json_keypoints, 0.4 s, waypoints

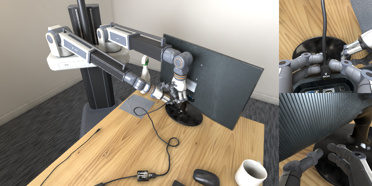R 524 513 36, 25 86 -45, 96 -29 -1, 9, tips 0 -14 145, 12 12 147, -12 12 147. L 628 477 125, -8 3 -100, -98 -21 7, 11, tips 0 15 129, 12 -12 129, -12 -15 130. Camera 1268 141 680, -79 16 -59, 20 98 -1
{"right": {"points": [493.5, 410.5, 90.3, 510.0, 517.2, 36.1, 537.5, 509.1, 35.9], "thumb": [0.0, -13.5, 145.4], "index": [11.5, 12.2, 146.7], "middle": [-11.5, 12.2, 146.7]}, "left": {"points": [637.7, 473.7, 244.2, 613.2, 474.2, 125.7, 643.6, 480.7, 123.6], "thumb": [0.0, 14.9, 128.8], "index": [11.5, -11.6, 129.0], "middle": [-11.5, -15.0, 129.9]}}

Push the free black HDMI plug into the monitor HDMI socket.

{"right": {"points": [493.7, 410.2, 79.0, 510.1, 517.0, 24.9, 537.9, 508.7, 24.7], "thumb": [0.0, -14.3, 145.5], "index": [11.5, 13.0, 146.7], "middle": [-11.5, 13.0, 146.7]}, "left": {"points": [637.4, 473.5, 244.8, 618.3, 475.1, 125.9, 637.9, 479.3, 124.5], "thumb": [0.0, 0.1, 119.5], "index": [11.5, -1.9, 123.7], "middle": [-11.5, -1.0, 123.5]}}
